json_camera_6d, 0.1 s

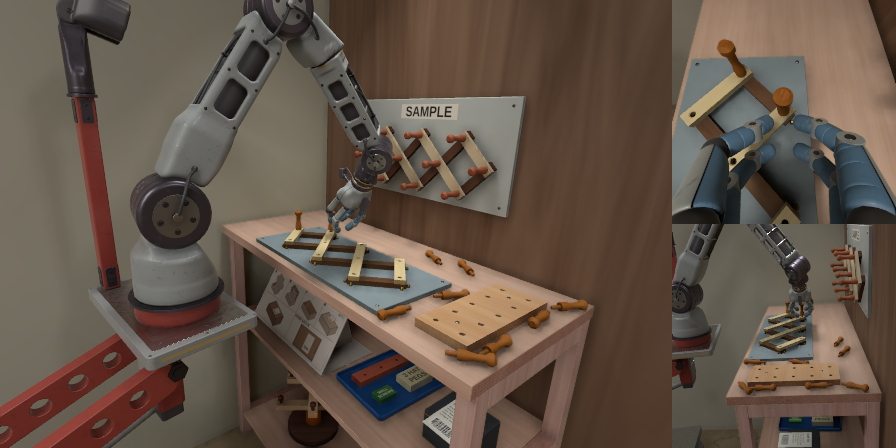R 13 -3 1099, -35 67 66, 80 -15 58, 21, tips 19 -18 147, 18 18 146, -18 18 146, -18 -18 146. Base. Camera 371, 2 -96 -28
{"arm": {"position": [0.013, -0.003, 1.099], "rotation": [-0.483, -0.730, 0.484, 0.803, -0.148, 0.578], "gripper": 0.021, "thumb": [0.019, -0.018, 0.147], "index": [0.018, 0.018, 0.146], "middle": [-0.018, 0.018, 0.146], "ring": [-0.018, -0.018, 0.146]}, "base": [0.000, 0.000, 0.000]}

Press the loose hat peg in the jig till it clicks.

{"arm": {"position": [0.013, -0.015, 1.095], "rotation": [-0.523, -0.642, 0.561, 0.802, -0.148, 0.578], "gripper": 0.013, "thumb": [0.019, -0.013, 0.147], "index": [0.018, 0.013, 0.146], "middle": [-0.018, 0.014, 0.146], "ring": [-0.018, -0.014, 0.146]}, "base": [0.000, 0.000, 0.000]}
